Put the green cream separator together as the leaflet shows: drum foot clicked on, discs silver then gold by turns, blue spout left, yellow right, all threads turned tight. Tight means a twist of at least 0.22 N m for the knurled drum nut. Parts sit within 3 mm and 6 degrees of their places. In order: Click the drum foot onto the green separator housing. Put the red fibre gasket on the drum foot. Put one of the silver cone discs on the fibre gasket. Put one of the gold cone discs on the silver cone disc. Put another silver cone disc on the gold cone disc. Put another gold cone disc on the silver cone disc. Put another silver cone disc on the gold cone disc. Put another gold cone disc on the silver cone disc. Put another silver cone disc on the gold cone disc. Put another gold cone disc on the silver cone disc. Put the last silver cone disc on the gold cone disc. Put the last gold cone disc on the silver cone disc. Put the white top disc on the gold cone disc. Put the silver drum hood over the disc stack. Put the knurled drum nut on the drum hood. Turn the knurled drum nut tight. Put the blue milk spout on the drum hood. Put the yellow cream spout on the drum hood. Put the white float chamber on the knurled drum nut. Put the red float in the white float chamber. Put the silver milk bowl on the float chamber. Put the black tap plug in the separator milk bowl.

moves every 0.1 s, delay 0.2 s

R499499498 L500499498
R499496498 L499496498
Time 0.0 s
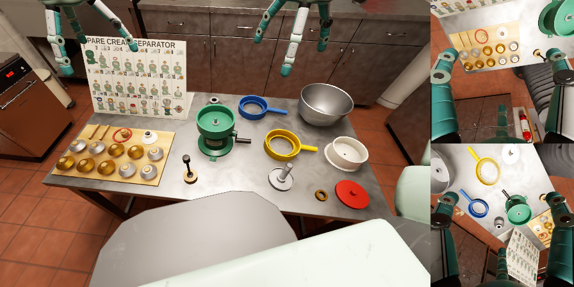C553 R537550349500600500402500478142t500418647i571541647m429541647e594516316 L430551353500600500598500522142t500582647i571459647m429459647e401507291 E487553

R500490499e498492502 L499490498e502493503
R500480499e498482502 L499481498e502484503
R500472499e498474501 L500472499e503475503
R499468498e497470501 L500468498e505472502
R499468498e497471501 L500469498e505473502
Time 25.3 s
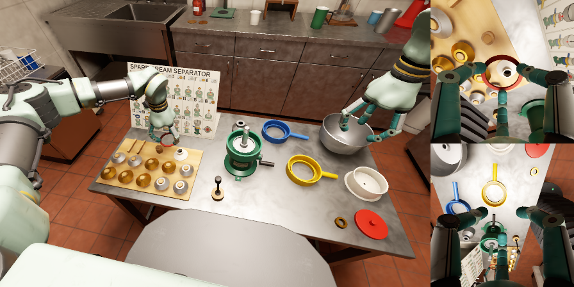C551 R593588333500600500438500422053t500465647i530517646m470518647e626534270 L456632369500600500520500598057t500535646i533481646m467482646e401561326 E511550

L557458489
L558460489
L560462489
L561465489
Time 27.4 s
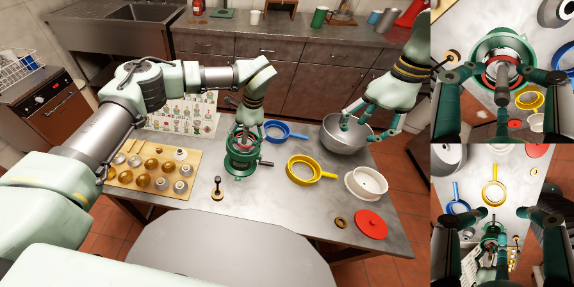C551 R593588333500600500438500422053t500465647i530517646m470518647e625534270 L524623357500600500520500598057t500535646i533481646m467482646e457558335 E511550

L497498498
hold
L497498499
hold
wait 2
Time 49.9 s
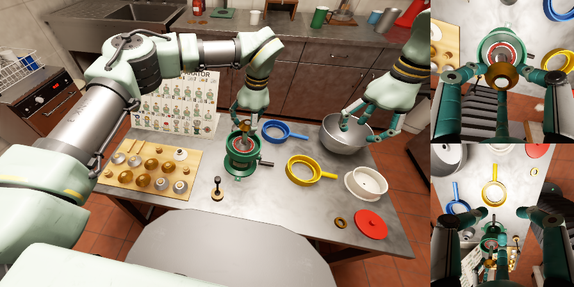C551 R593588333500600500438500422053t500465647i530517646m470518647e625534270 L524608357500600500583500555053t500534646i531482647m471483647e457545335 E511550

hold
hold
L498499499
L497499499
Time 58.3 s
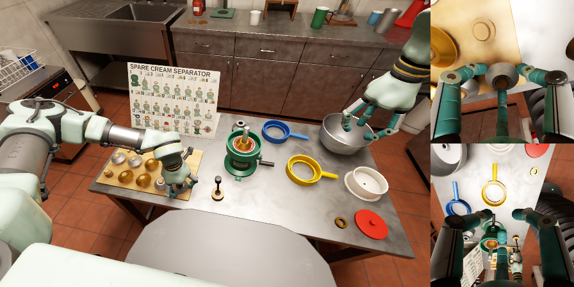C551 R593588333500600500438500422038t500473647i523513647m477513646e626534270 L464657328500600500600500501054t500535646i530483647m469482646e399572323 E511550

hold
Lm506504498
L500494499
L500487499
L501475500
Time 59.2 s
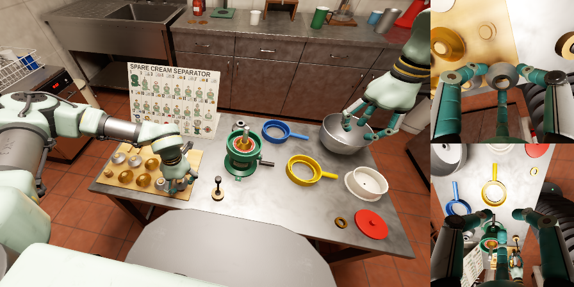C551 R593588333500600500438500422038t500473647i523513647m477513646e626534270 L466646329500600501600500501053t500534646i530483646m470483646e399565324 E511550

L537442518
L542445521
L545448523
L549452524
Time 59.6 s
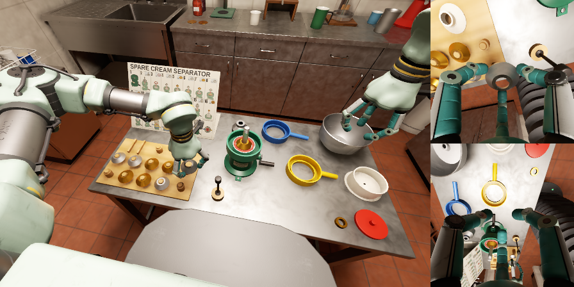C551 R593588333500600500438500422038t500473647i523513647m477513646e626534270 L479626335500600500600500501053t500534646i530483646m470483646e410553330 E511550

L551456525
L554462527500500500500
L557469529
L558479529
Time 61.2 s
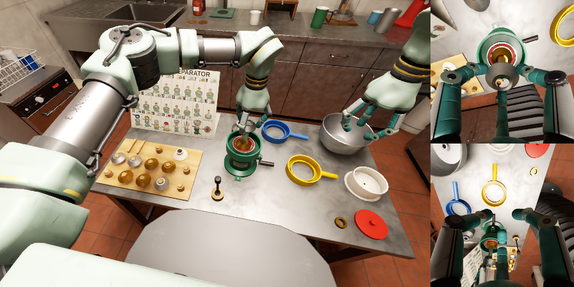C551 R593588332500600500438500422038t500473647i523513647m477513646e625534270 L524608357500600500600500501053t500534646i530483646m470483646e457542335 E511550

hold
L497504498
L496511498m505505499
L496522498
L498530499
L499535499
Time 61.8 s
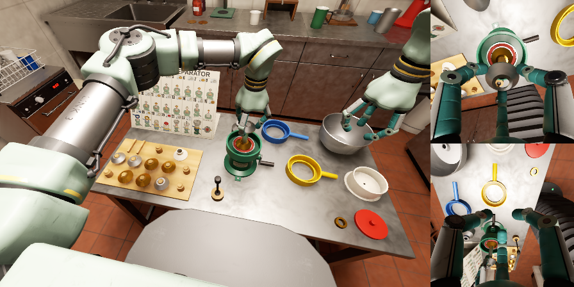C551 R593588332500600500438500422038t500473647i523513647m477513646e625534270 L524610357500600500600500501053t500534646i530483646m469483646e457545335 E511550

L499535499
L499529499
L499521499
L499514498
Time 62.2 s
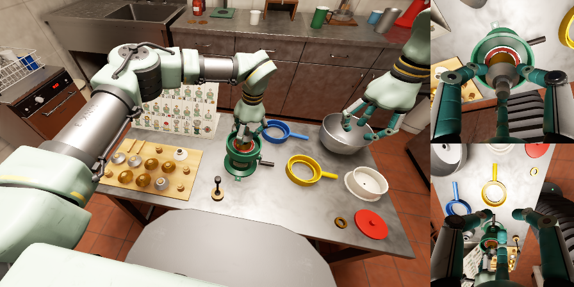C551 R593588332500600500438500422038t500473647i523513647m477513646e625534270 L523623357500600500600500501053t500534647i529483646m469483647e457553335 E511550

L498509498i495504498m507503498
L498505499
hold
hold
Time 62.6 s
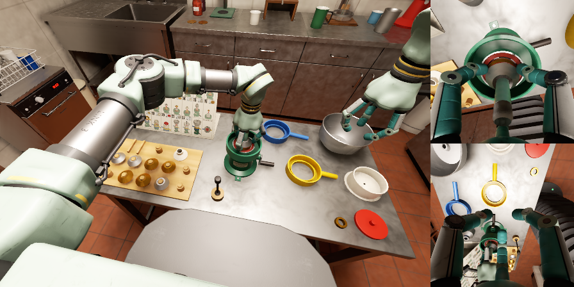C551 R593588332500600500438500422038t500473647i523513647m477513646e625534270 L523629357500600500600500501053t500534647i530483646m470483646e457556335 E511550

hold
Rt500496500i504502500m496502500 L499498499500499500500t500496499i495503499m504503499
Rt500492500i507504500m493504500 L499498499500497500500t500499500i498501500m501501500
L499498499500496500500t500501500i501500500m499500500
L499497499t500502500i502499500m498499500
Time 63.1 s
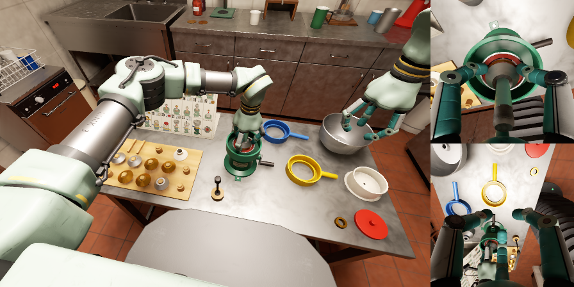C551 R593588332500600500438500422042t500471647i525514647m475514646e625534270 L523629357500600500600500502053t500534647i530483646m470483646e458556335 E511550

L499488498500498500500t500503500i503498500m497498500
L498477498t500504500i504498500m496498500
L496460498t500505500i503498500m497498500
L491448498500499500500
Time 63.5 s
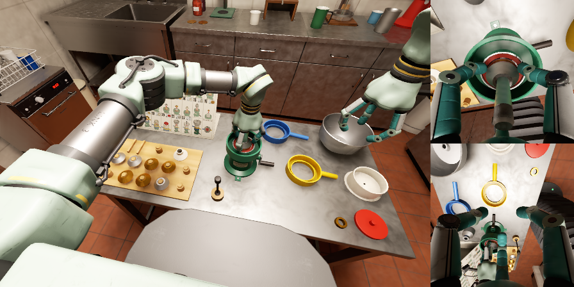C551 R593588332500600500438500422053t500465647i530517647m470517646e625534270 L524627357500600500600500505059t500537647i533482646m467481647e457554335 E511550

L481443496500498500500i502499500m499499500e482469500
L468449493500497500500e469473500
L452467491500496500500e454483500
L441484490500495500500e443490498
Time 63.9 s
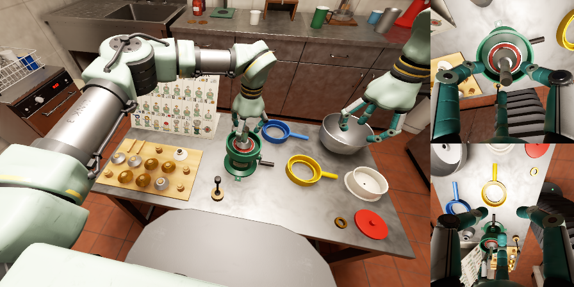C551 R592588332500600500438500422054t500465647i530517647m470517646e625534270 L519609357500600500600500507066t500542647i535480646m465480647e450543335 E511550

L434502488499494500500
L433513487499494500500
L434522487499494500500
L435526488500494500500
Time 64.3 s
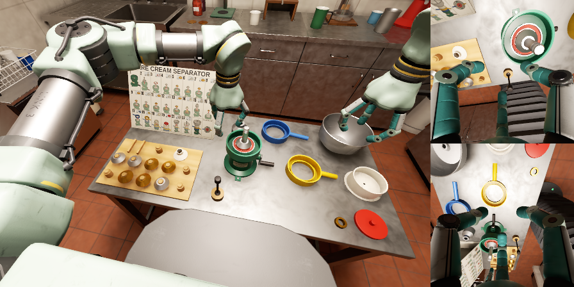C551 R593588333500600500438500422054t500465647i530517647m470517646e626534270 L499605354500600500599500513066t500542647i536480646m465480647e428541334 E511550

L437529488500494500500
L437531488500494501500
L438532488499494501500
L438532488499494500500
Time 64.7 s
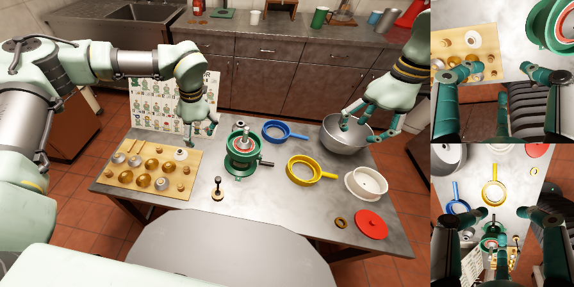C551 R593588332500600500438500422054t500465647i530517647m470517646e626534270 L476615350501600500598499521066t500542647i536480646m465480647e406548328 E511550

L439533489500494500500
L439533488500494500500
L439533489500494501500
L439532488500495500500
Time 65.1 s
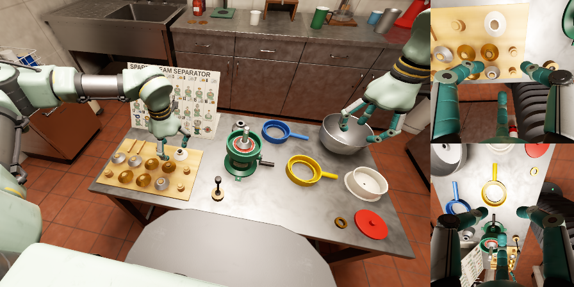C551 R593588333500600500438500422054t500465647i530517647m470517646e626534270 L454627346500600500596500528066t500542647i536480646m465480647e388554318 E511550

L438531488500495500500
L438529488500494500500
L439526489501494501500
L443522490501495500500
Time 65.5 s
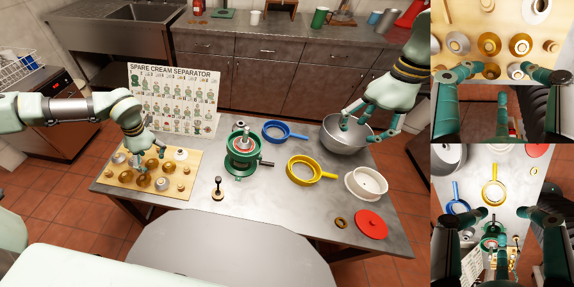C551 R593588333500600500438500422054t500465647i530517647m470517646e626534270 L429640342500600499593500536066t500542647i536480646m465480647e374559304 E511550

L454515491500496500500
L466509493500497500500
L482503496
L492501497500499501500
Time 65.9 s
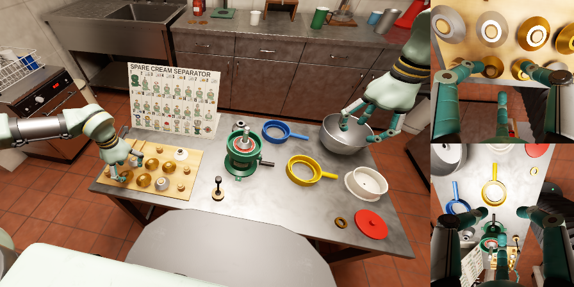C551 R593588333500600500438500422054t500465647i530517647m470517646e626534270 L413647340501600500591500541066t500542647i536480646m465480647e366561293 E511550

hold
hold
hold
hold
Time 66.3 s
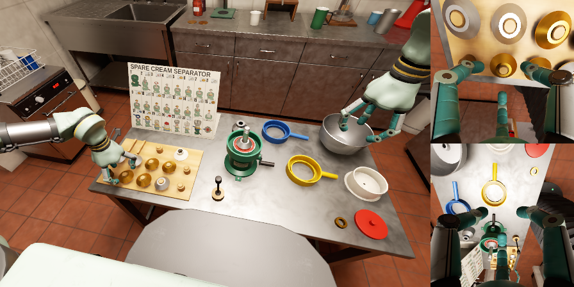C551 R593588333500600500438500422054t500465647i530517647m470517646e626534270 L409648339500600500591500542066t500542647i536480646m465480647e365561292 E511550

L501498499
R501499498 L502498499
hold
L502498500
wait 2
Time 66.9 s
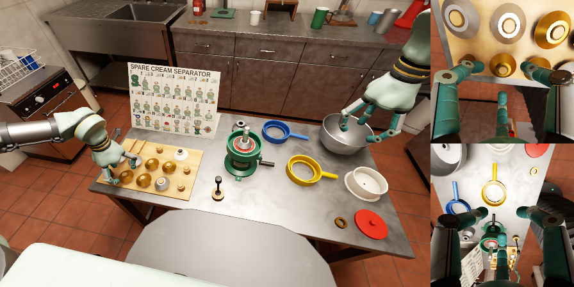C551 R593588333500600500438500422054t500465647i530517647m470517646e626534270 L409648339500600500591500542066t500542647i536480646m465480647e365561292 E511550

hold
L500506499
L500513499
L500519498
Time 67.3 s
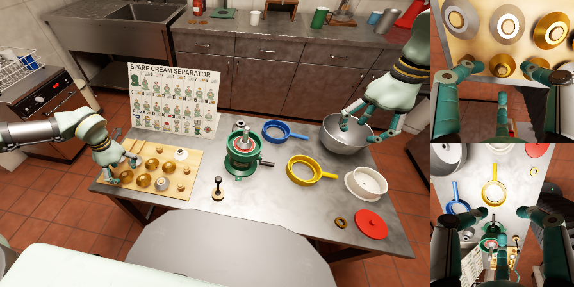C551 R593588333500600500438500422054t500465647i530517647m470517646e626534270 L410648339500600500591500542066t500542647i536480646m465480647e365561292 E511550

L501520499
L501517499
L500513499
hold
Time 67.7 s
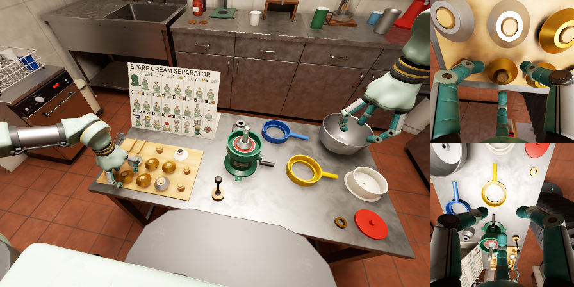C551 R593588333500600500438500422054t500465647i530517647m470517646e626534270 L410656339500600500591501542066t500542647i536480646m465480647e367564294 E511550

L500502499
hold
hold
hold
Lt500495500i496502500m504502500
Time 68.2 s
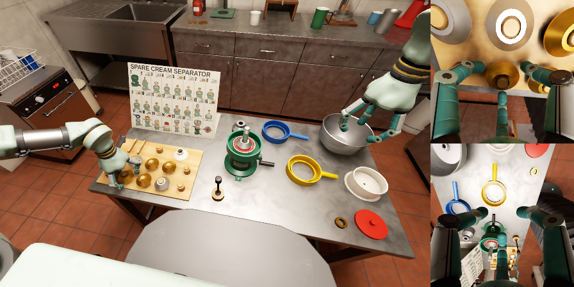C551 R593588333500600500438500422054t500465647i530517647m470517646e626534270 L410657339500600500591500542066t500542647i536480646m465480647e367564294 E511550

hold
Lt500495500i496502500m504502500
Lt500495500i496502500m504502500
Lt500499500i499500500m501500500
Lt500496499i496502499m505503499
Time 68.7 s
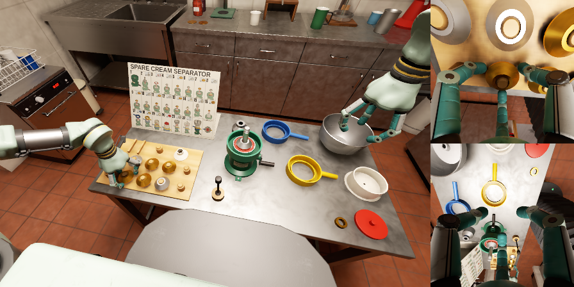C551 R593588333500600500438500422054t500465647i530517647m470517646e626534270 L410657339500600500591500542054t500535647i531482646m470482646e367564294 E511550

Lt500494498i493504498m507505498
hold
Lt500494499i493504499m507504498
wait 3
L500495499
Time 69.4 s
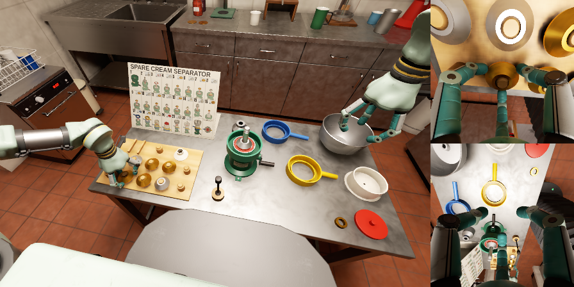C551 R593588333500600500438500422054t500465647i530517647m470517646e626534270 L410657339500600500591500542053t500534647i530482646m470482646e367564294 E511550

L500488499
L504478499
L509469500
L520462502
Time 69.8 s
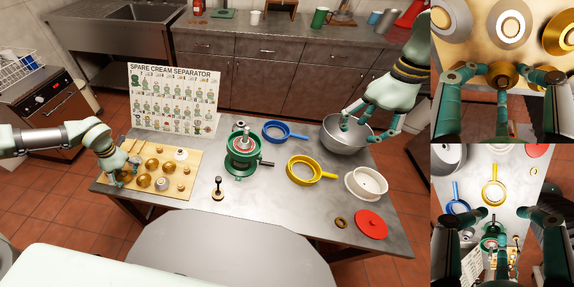C551 R593588333500600500438500422054t500465647i530517647m470517646e626534270 L410654339500600500591500542053t500534647i530482647m470482646e367563294 E511550

L532456505e509487516
L544455507e516486526
L551456508e522484533
L555459508
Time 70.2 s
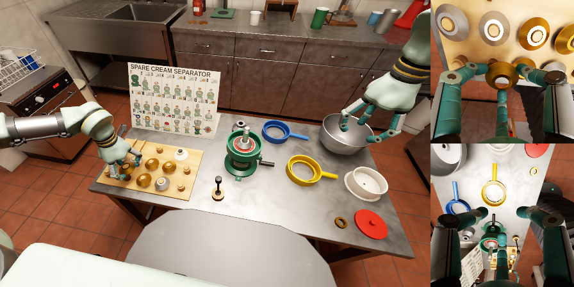C551 R593588333500600500438500422054t500465647i530517647m470517646e626535270 L422638342500600500591500542053t500534647i530482647m470482646e369559298 E511550

L557461508500500500500
L559463509
L559466508
L560468509
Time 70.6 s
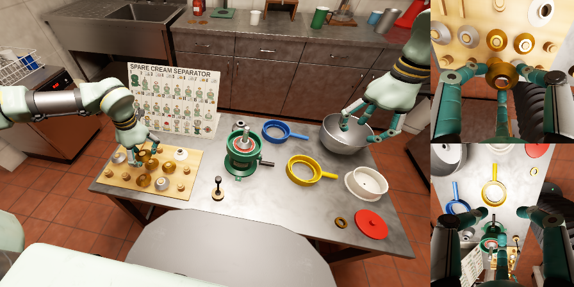C551 R593588333500600500438500422054t500465647i530517647m470517646e626534270 L440626344500600500591500542053t500534647i530482647m470482646e379553310 E511550

L560469509
L561471509
L562472510
L563474509
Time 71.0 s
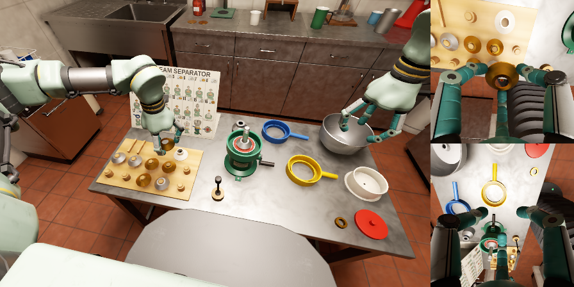C551 R593588332500600500438500422054t500465647i530517647m470517646e626534270 L462615348500600500591500542053t500534647i530482647m470482646e396548323 E511550

L563476510
L564479510
L564481510
L565485510
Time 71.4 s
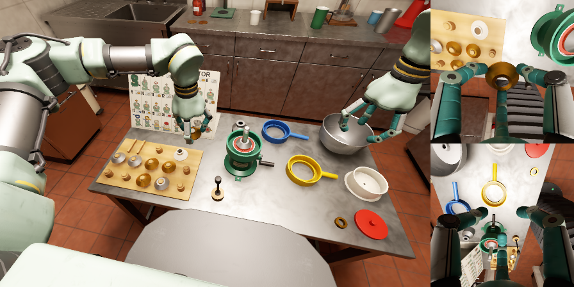C551 R593588332500600500438500422054t500465647i530517647m470517646e626534270 L485606351500600500591501542053t500534647i530482647m470482646e417543332 E511550

L565489510
L564496510
L560503509i493505498
L550510507
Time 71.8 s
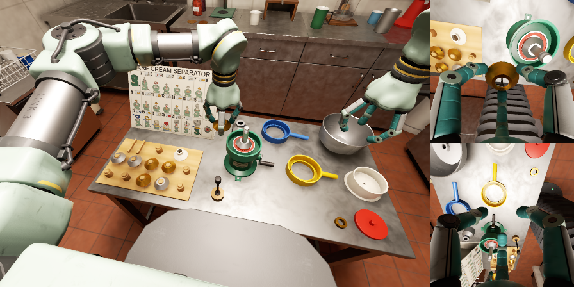C551 R593588332500600500438500422054t500465647i530517647m470517646e626534270 L508602355499600500591501542053t500534647i530482647m470482646e441541335 E511550

L535513505
L520511503
L508506501
hold
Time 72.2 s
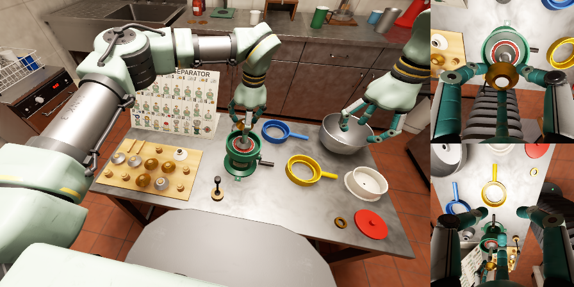C551 R593588332500600500438500422054t500465647i530517647m470517646e625534270 L523607357499600499591501542053t500534647i530483647m470482646e456544335 E511550

hold
hold
hold
hold
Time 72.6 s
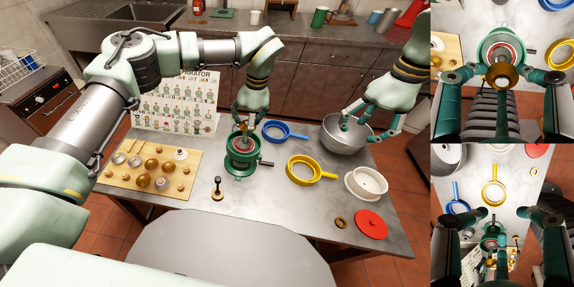C551 R593588332500600500438500422054t500465647i530517647m470517646e626534270 L524607357500600500591500542053t500534647i530483647m470482646e457544335 E511550

L498499499
L496499499
hold
Lm506505499
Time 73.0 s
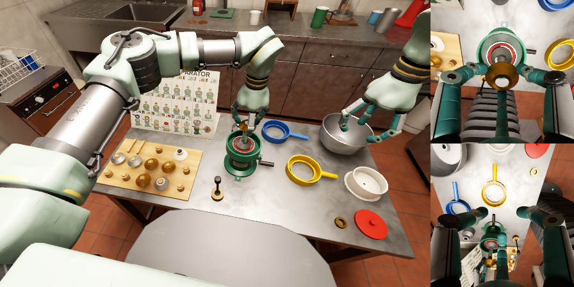C551 R593588332500600500438500422054t500465647i530517647m470517646e625534270 L524607357500600500591500542053t500534647i530483647m470482646e457544335 E511550

hold
hold
L499505498
L500512498
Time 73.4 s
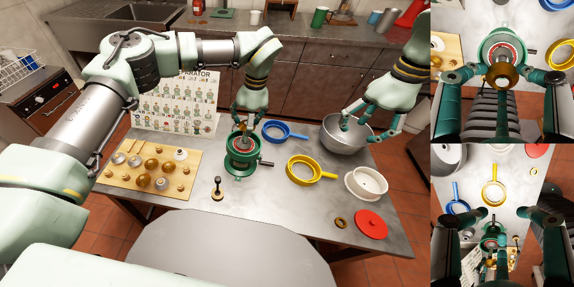C551 R593588332500600500438500422054t500465647i530517647m470517646e625534270 L524608357500600500591500542053t500534647i530483647m470483647e457544335 E511550

L499523498
L499530499
L499535499
L499535499
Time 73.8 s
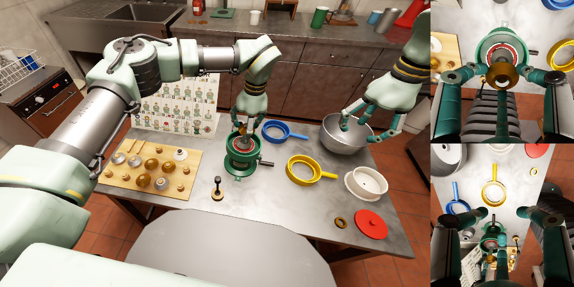C551 R593588332500600500438500422054t500465647i530517647m470517646e625534270 L524616357500600500591500542053t500534647i530483647m470483647e457549335 E511550

L499529499
L499521499
L499514499
L499509499
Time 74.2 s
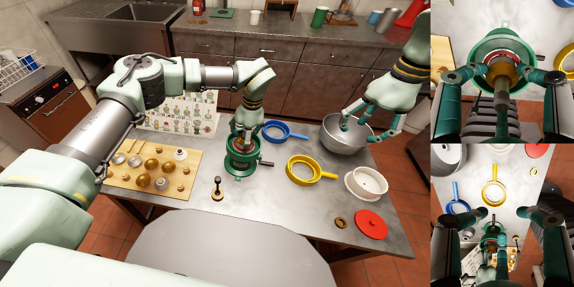C551 R593588332500600500438500422054t500465647i530517647m470517646e625534270 L524626357500600500591500542053t500534647i530483647m470483647e458556335 E511550

L498505499
hold
hold
L499499499
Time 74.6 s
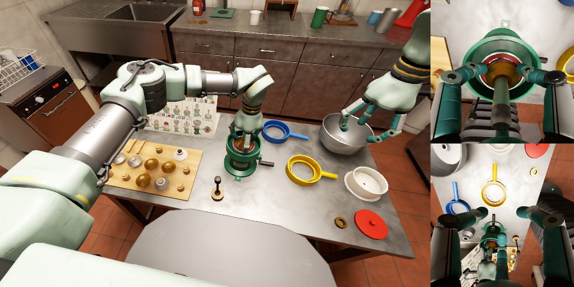C551 R593588332500600500438500422054t500465647i530517647m470517646e625534270 L524629357500600500591500542053t500534647i530483646m470483647e458558335 E511550

hold
Lt500496499i495504499m505503499
L499499499500501500500t500499500i498501500m502501500
L499498499500502500500t500501500i501500500m499500500
L499498499500503500500t500502500i502499500m498499500
L499497499500504499500t500503500i503498500m497499500
L498489499t500504500i504498500m496498500
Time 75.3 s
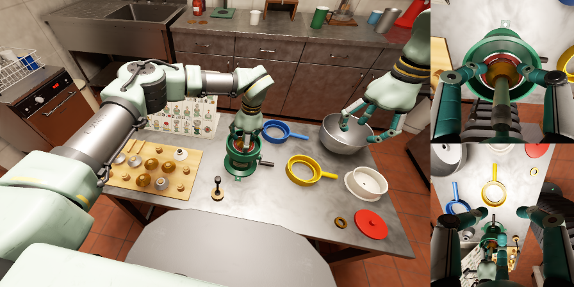C551 R593588332500600500438500422054t500465647i530517647m470517646e625534270 L524629357500600500592500540056t500536647i532482647m469482647e458558335 E511550

L498478498t500505500i504498500m496497500
L496461497
L492449496i501499500
L482444494500501500500
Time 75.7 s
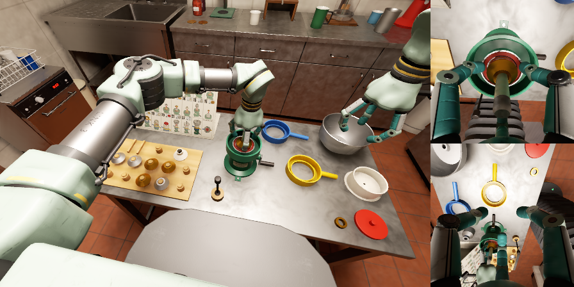C551 R593588332500600500438500422054t500465647i530517647m470517646e625534269 L524623357500600500593500537065t500541647i536480647m465479647e457554335 E511550

L471449489500502500500
L457465484500504501500e459481500
L447483481500504501500e449492499
L441503479499505500500
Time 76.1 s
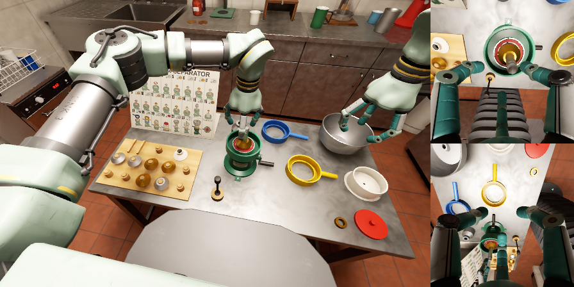C551 R593588332500600500438500422054t500465647i530517647m470517646e625534270 L515605354500600501594499535066t500541647i536479647m464479647e446542336 E511550

L439515479499504500500
L440526479499505500500
L442532479500504500500
L445536479500504500500
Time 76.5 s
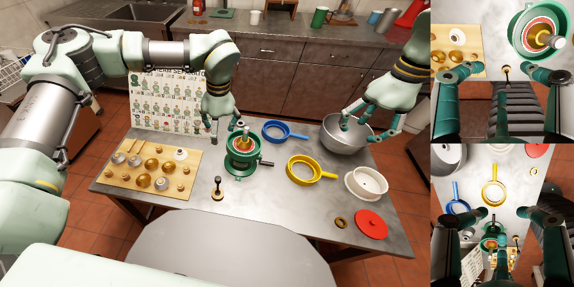C551 R593588332500600500438500422054t500465647i530517647m470517646e626534270 L494608347500600500595499530066t500541647i536479647m464479647e425544334 E511550

L446538480500504500500
L448540481499504501500
L448541481499504501500
L450542481500504500500
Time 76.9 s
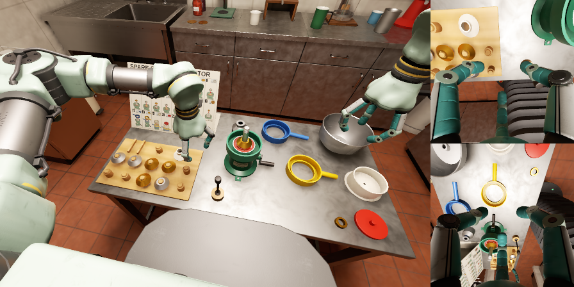C551 R593588332500600500438500422054t500465647i530517647m470517646e626534270 L474622341500600500597499525066t500541647i536479647m464479647e406552328 E511550

L450542482500504500500
L453541483500504500500
L456538484500504500500
L465530487
